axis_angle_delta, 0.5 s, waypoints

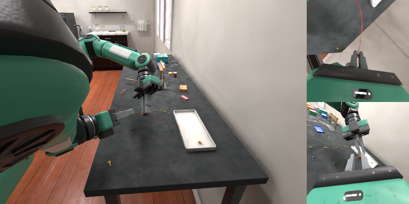R 454 127 150, 77 62 -15, 58 -58 57, 20. L 516 151 136, -9 -83 -56, 56 -50 66, 7. Camera 479 -327 436, 11 87 -48, 99 -13 -1

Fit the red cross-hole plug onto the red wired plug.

right position: 1.0 0.6 1.0; rotation: -0.31 -0.61 0.73 17.6; gripper: 1.8
left position: 0.0 0.0 0.0; gripper: 0.0
